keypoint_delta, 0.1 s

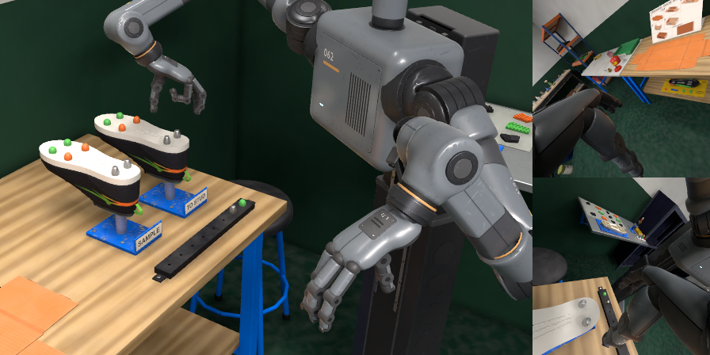R -178 692 1551, -1 100 -1, 99 1 16, 83, tips 17 -3 123, 28 96 125, 6 96 125, -13 40 67. L 141 595 751, 0 100 0, 89 0 45, 96, tips 17 13 122, 29 -106 123, 6 -107 125, -18 -107 121. Base. Camera 978, 2 49 87, 100 -5 0

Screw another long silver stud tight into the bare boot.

R508493493518501450483500551t500501500i500499500m500501500r500500500 L500500500 B500500500
